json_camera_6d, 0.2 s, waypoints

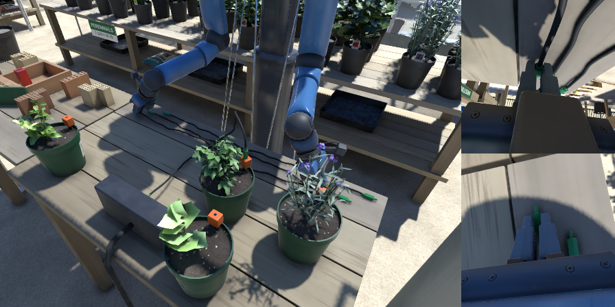R -393 -184 1195, -51 37 78, 56 -54 63, 11. L 278 112 845, 42 84 35, 56 -54 62, 11. Base. Camera 669, 0 -76 -65
{"right": {"position": [-0.393, -0.184, 1.195], "rotation": [-0.653, -0.754, -0.068, 0.560, -0.541, 0.628], "gripper": 0.011}, "left": {"position": [0.278, 0.112, 0.845], "rotation": [-0.713, 0.059, 0.699, 0.565, -0.543, 0.622], "gripper": 0.011}, "base": [0.000, 0.000, 0.000]}

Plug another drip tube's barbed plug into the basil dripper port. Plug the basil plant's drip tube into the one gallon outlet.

{"right": {"position": [-0.403, -0.187, 1.153], "rotation": [-0.590, -0.798, 0.119, 0.643, -0.377, 0.667], "gripper": 0.000}, "left": {"position": [0.248, 0.031, 0.802], "rotation": [-0.578, 0.061, 0.814, 0.703, -0.469, 0.534], "gripper": 0.000}, "base": [0.000, 0.000, 0.000]}
